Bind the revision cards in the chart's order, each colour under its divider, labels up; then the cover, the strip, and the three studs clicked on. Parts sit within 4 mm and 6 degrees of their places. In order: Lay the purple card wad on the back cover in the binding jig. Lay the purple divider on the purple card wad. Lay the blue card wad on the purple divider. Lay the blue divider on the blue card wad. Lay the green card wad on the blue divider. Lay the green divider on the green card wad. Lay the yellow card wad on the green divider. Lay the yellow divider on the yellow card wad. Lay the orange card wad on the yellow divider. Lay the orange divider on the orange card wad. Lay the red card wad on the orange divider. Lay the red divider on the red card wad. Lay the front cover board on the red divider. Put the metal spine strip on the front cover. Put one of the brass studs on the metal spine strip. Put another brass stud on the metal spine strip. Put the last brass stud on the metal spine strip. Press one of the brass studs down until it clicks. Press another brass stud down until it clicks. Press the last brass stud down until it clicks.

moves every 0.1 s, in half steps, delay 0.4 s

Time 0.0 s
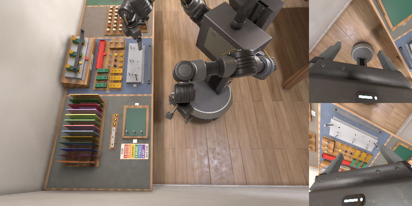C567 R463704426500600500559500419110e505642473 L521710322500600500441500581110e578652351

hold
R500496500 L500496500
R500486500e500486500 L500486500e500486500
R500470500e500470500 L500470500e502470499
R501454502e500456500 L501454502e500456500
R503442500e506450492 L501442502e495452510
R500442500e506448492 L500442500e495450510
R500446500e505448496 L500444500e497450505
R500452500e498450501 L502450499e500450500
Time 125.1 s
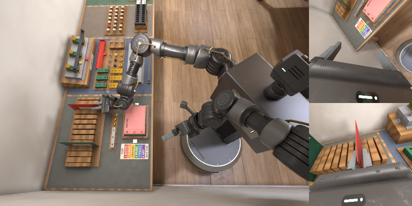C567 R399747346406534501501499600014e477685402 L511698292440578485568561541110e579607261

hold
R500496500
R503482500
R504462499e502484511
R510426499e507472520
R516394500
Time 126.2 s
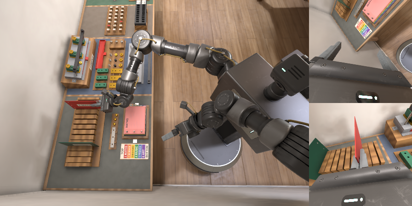C567 R402730346406534501501500600001e479680408 L511698292440578485568561541110e579607261

R553462488457464490500
R551482485454462487500
R549490484454460484500
R549494484457460481500
R551498485459460477500
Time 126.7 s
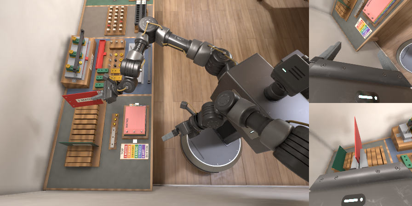C567 R414709344410536476484522596001e487676425 L511698292440578485568561541110e579607261

R552502487461460473500
R551506488464460470500
R552510490467460468500
R553514491470460465500
R556516491473460463500
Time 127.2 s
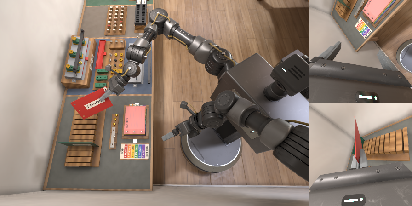C567 R425708340430535438464557574001e500681442 L511698292440578485568561541110e579607261

R556520491478460459500
R556522494482462458500
R556526494486462456500
R557530496491462455500
R559534494495460454500
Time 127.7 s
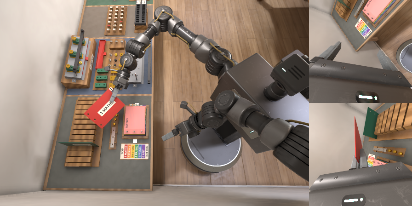C567 R438711338465533412465582545001e505683446 L511698292440578485568561541110e579607261

R558544497499460456500e469500474
R555554500503460458500
R548572501507464462500
R537580500509470471500
R524572500506480482500
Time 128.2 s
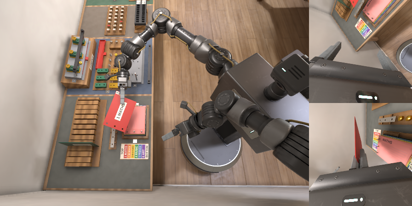C567 R452719337506532405487594531001e501684443 L511698292440578485568561541110e579607261

R511550501503490492500
R506524500
hold
R502500499
hold
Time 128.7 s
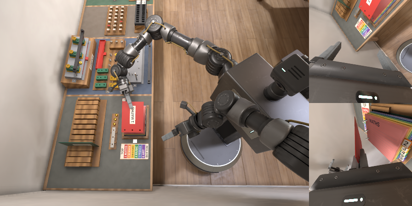C567 R459735338533532411501594534001e494687434 L511698292440578485568561541110e579607261

hold
R500504500
R500510500
R500518500
R500524500
R502522499
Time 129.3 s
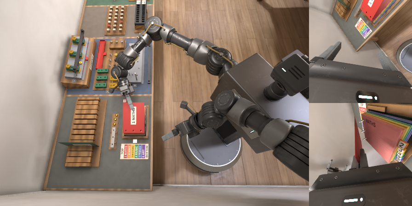C567 R460736338533532411501594534001e493687434 L511698292440578485568561541110e579607261

R502518499500500500540
R499508498500500500540
R500504500500500500540
R500500500500500500540
R500500500500500500540
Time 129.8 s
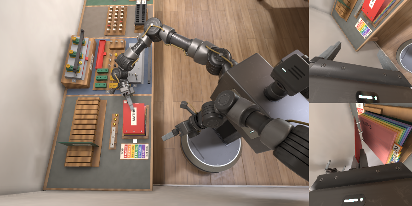C567 R460741338533532411501594534001e493689433 L511698292440578485568561541110e579607261

R500498500500500500534
hold
hold
R501500502
R501500510
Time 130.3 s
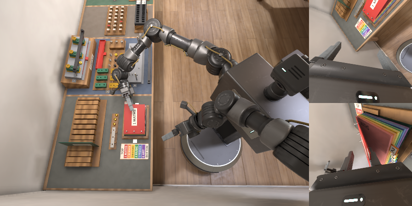C567 R459742338533532411501594534056e492689432 L511698292440578485568561541110e579607261

R501500520
R500500540
R501500557
R501498568
R501492568501500502460
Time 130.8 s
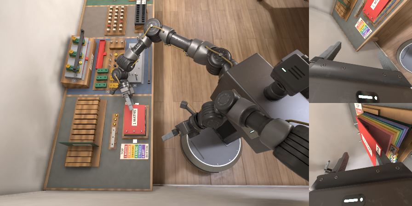C567 R460742339533532411501594534075e493689433 L511698292440578485568561541110e579607261

R492470552505508512460
R482448528510516523460
R468440493512524535460
R459446464514528541472
R448456442514530544500
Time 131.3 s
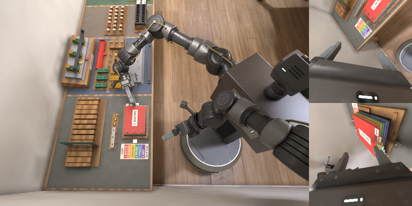C567 R459741353532533411500594534066e499686440 L511698292440578485568561541110e579607261

R443462433517530544500
R440470427517530544500
R439472423518532542500e468482466
R437476420518532542500e457476456
R435478419520532541500e445474436
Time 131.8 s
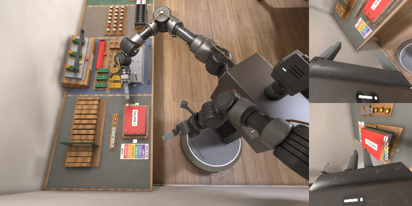C567 R450729347501547412481587546017e503682445 L511698292440578485568561541110e579607261

R435482419523532539500e438478422
R435482419527532537500
R435486421528532536500
R435488421530534535500
R436494423532534534500
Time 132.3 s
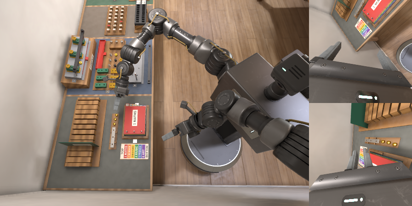C567 R435723329463554424468569565017e493678433 L511698292440578485568561541110e579607261

R439496426533534532500e448468344
R437502430533534532500e457470331
R437506433533534532500
R437516436535534531500
R439524439533534529500
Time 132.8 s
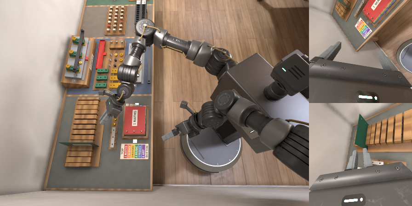C567 R420720311430553452472542586017e478671403 L511698292440578485568561541110e579607261

R444532448531532526500
R452538460525528520500
R466536476519520513500
R478530487511510506500
R490520498
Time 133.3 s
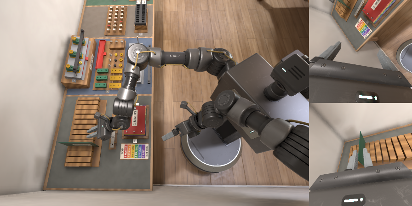C567 R405722296410541486490512599017e474672362 L511698292440578485568561541110e579607261

R496510501
hold
hold
hold
hold
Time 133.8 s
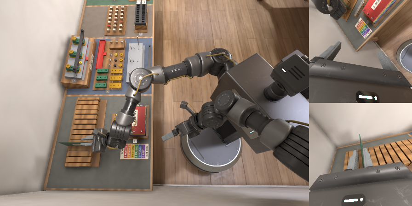C567 R398729292406534501501500600017e477677349 L511698292440578485568561541110e579607261

R500512500
R500526500500502500500
R500548500
R502562499
R502568499
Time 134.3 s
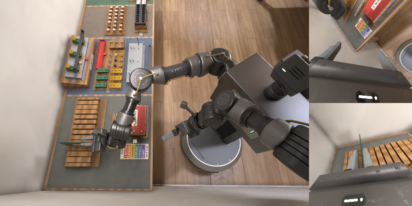C567 R398729291406534501501500600017e477678349 L511698292440578485568561541110e579607261

R500560500
R500544500
R501528502500500500483
R503514500
hold
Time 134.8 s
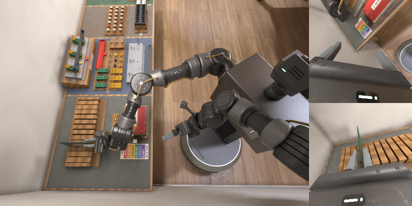C567 R398741291406534502502500600017e477686346 L511698292440578485568561541110e579607261

hold
hold
hold
R500496500
R502482499e502486499
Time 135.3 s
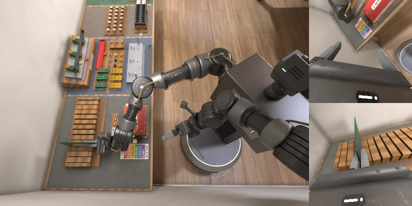C567 R398746292406534502502500600002e478688346 L511698292440578485568561541110e579607261

R504460499e498474504
R510424499e496454511
R517392501e496440520
R524368500e497430521
R534364503497498500500e498430528
R545376509485488497500e491432566
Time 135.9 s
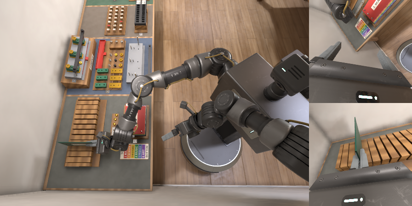C567 R399740291406535501501500600002e477684347 L511698292440578485568561541110e579607261

R553402518470476496500e486442612
R555432527459466493500
R553462531457462490500
R550482534456462485500
R550492531456462482500
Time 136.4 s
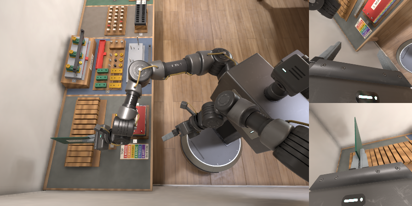C567 R408711292407535491494509599002e475668360 L511698292440578485568561541110e579607261

R550498531456460480500
R551500532459460477500
R551504538461460473500
R551504538462460472500
R554512541466460466500
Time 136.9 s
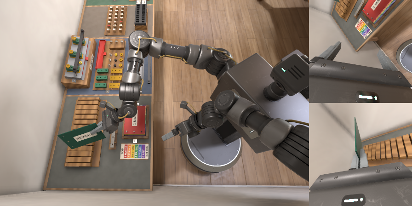C567 R420706300420536452470544584002e477669398 L511698292440578485568561541110e579607261

R552514542470460465500
R553518547473460463500
R554524551476460460500e542514561
R554528554482460458500
R555530555486460456500
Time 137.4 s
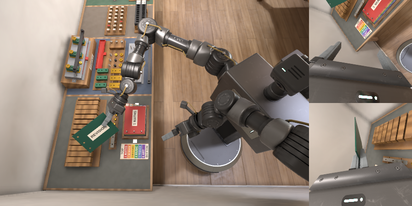C567 R432708309450534421462574556002e487679424 L511698292440578485568561541110e579607261

R555536558489460454500
R555540561494460453500
R555550564499460453500
R553560565505462456500
R547576560507466462500
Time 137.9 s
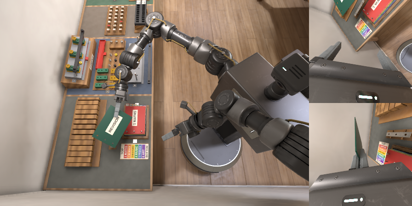C567 R445715321490532406477591534002e494682435 L511698292440578485568561541110e579606261

R535580549508470472500
R523570533506480482500
R512550516505490490500
R505526506
R503510500500498500500
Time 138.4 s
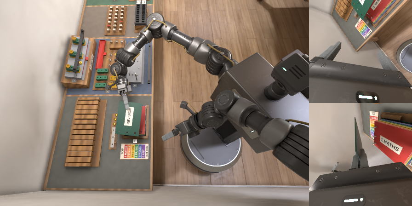C567 R457730336527532409498595532002e494685435 L511698292440578485568561541110e579606261

hold
hold
hold
R500502500
R500508500
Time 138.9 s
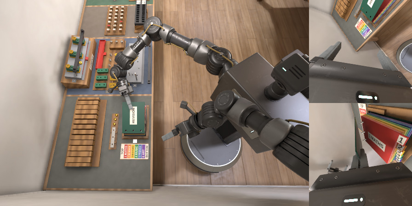C567 R458737338533532411501594534002e492687433 L511698292440578485568561541110e579606261

R500516500
R502522499
R502520499
R501514502500500500540
R500506500500500500540
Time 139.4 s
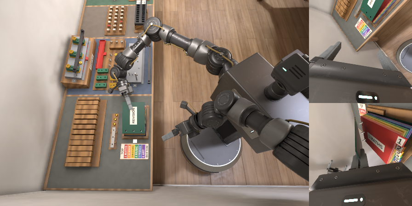C567 R458738338533532411500594534002e492687432 L511698292440578485568561541110e579606261

R500502500500500500540
R500500500500500500540
R500500500500500500540
R500500500500500500528
hold
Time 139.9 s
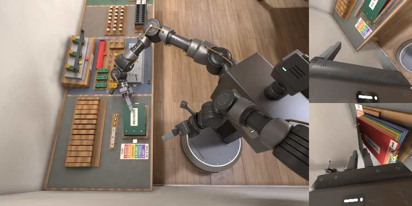C567 R458741338533532411501594534032e492689432 L511698292440578485568561541110e579606261

hold
hold
R502498509
R501498520
R501498541
R500498555501500502500
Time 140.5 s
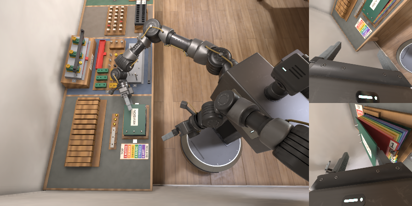C567 R458741338533532411501594534074e492689432 L511698292440578485568561541110e579606261

R496486551505494506500
R491474532510486515460
R484464493515474524500
R477464464520466533500
R473470444523462536500e438418400
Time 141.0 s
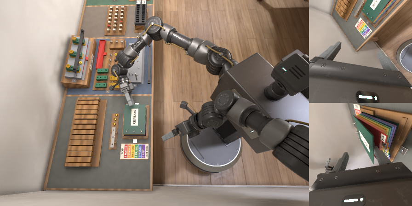C567 R458741347533533412499594535074e495687436 L511698292440578485568561541110e579606261

R470478444524462537500
R470486447524462537500
R470490447524462537500e460434376
R470496447524464537500e468450374
R469500445524464537500e476458373
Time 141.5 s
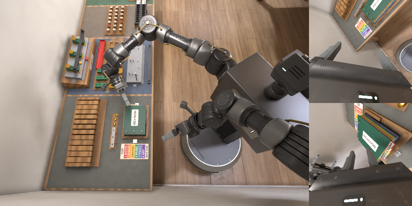C567 R453734340543555428467584544034e484671418 L511698292440578485568561541110e579607261

R467504446523462539500e484462371
R466510448523462536500e490474369
R466518448523464536500e497486371
R464526446523464536500e501502372
R463534445523462539500e506510379
